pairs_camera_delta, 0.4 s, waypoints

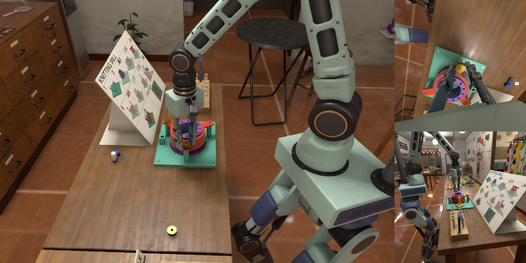R -36 29 937, -1 79 62, -83 34 -44, 32. Base. Camera 1573, 0 -78 -63

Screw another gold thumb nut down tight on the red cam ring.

position x=+0 y=+0 z=+0 rotation rx=+0.1 ry=-14.3 rz=-11.5 grip=-32
